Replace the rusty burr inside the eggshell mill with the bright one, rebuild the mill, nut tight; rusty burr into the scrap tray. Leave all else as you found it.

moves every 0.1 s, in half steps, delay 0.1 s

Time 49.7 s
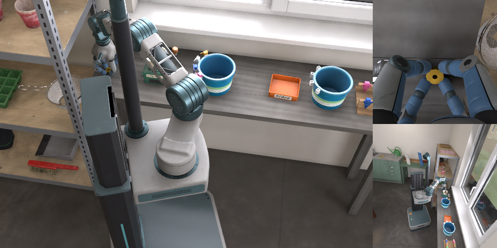C552 R410868616500600500441500581025t500478657i522500657m500523657r477500657e456776567

R501488498t500489500i511500500m500510500r491500500
R500472500500502500500t500485500i515500500m500514500r486500500
R506450499500512500500t500491500i510500500m500509500r490500500e514482491
R517424497500528500500i504500500
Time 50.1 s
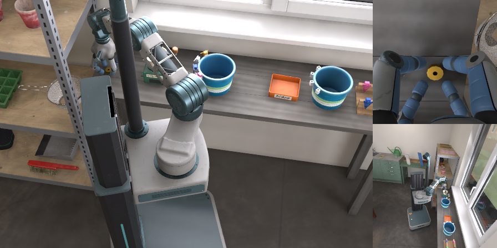C552 R410864616500600500443500582049t500465657i534500657m500534657r467500657e456774567

R536408494500544500500r499500500
R556408491500556500500
R575418493500566500500
R587424489498574499500
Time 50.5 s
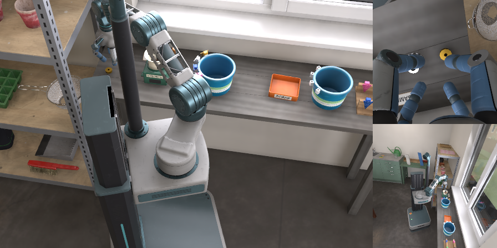C552 R419846615500600501474499597052t500464657i536500657m500536657r464500657e464765562

R591430487498578499500
R593432488498580499500
R593432488497580500500
R593432488497578500500
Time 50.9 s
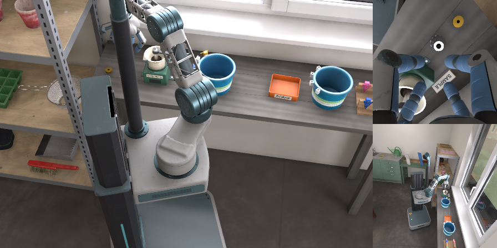C552 R438831612500600501531500595052t500464657i536500657m500536657r464500657e479755555

R591436490498570499500
R587444489498560499500
R576468491500548500500
R560504492500534500500
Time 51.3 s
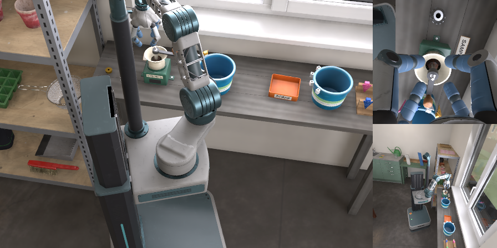C552 R457818610499600500572500569052t500464657i536500657m500536657r464500657e491748548

R535536496498520499500
R514560498498508499500
R503562500
R500548500500500500500
